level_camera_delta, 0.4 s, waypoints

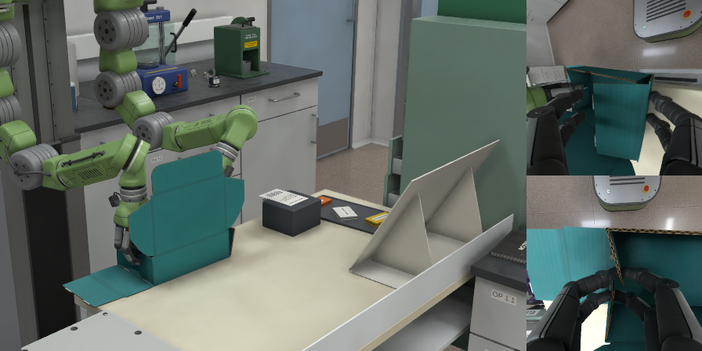R -288 744 1557, 1 100 0, 68 0 73, 0, tips 19 2 141, 18 16 143, -18 3 141, -18 -11 141. L -167 687 1719, -46 78 -43, 57 63 53, 93, tips 19 57 147, 18 -52 147, -18 -52 147, -18 58 147. Base. Camera 1607, 0 33 94, 100 0 0

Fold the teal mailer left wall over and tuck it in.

R499507500500500501500t500507496i500494499m500489494r500511495 L495499495500500500494t500495500i500502500m500502499r500496500 B500500500
